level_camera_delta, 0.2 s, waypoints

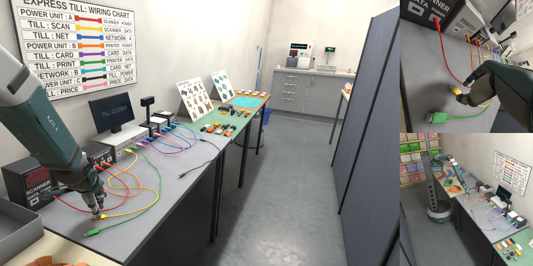R -286 508 625, 16 99 3, -16 0 99, 14, tips 15 26 124, 15 67 126, 7 43 75. Base. Camera 1343, 2 36 93, 100 -5 0

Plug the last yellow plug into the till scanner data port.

R503513499500499499501t500499500i500500500m500500500 B500500500
